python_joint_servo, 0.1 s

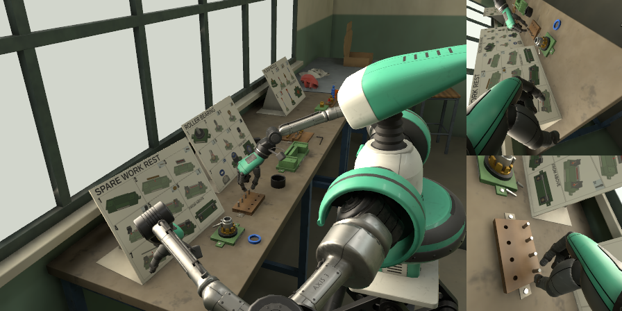R joints 104 71 -116 102 94 -37 -20, 515 -292 44, 6 -12 -99, 70 72 -4, 7, tips 15 31 124, 15 62 125, 7 44 75, -10 40 66, -21 39 59. L joints 52 74 -41 107 103 -65 -74, 496 283 148, 42 7 -91, -2 100 6, 39, tips 15 -10 125, 15 -83 126, 6 -44 74, -10 -40 66, -22 -39 59. Torso joints 277. Base. Camera -14 896 782, 40 -81 -42, -90 -43 -3
right.servo_j([1.820, 1.239, -2.027, 1.787, 1.635, -0.647, -0.353])
right.gripper.move(0.007)
right.move_thumb(0.015, 0.031, 0.124)
right.move_index(0.015, 0.062, 0.125)
right.move_middle(0.007, 0.044, 0.075)
right.move_ring(-0.010, 0.040, 0.066)
right.move_little(-0.021, 0.039, 0.059)
left.servo_j([0.905, 1.285, -0.708, 1.860, 1.791, -1.143, -1.285])
left.gripper.move(0.039)
left.move_thumb(0.015, -0.010, 0.125)
left.move_index(0.015, -0.083, 0.126)
left.move_middle(0.006, -0.044, 0.074)
left.move_ring(-0.010, -0.040, 0.066)
left.move_little(-0.022, -0.039, 0.059)
torso.move(0.277)
base.move(0.000, 0.000, 0.000)

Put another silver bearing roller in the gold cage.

right.servo_j([1.808, 1.236, -2.030, 1.782, 1.629, -0.636, -0.352])
right.move_middle(0.007, 0.043, 0.075)
right.move_little(-0.021, 0.039, 0.060)
left.move_index(0.015, -0.084, 0.126)
left.move_little(-0.021, -0.040, 0.059)
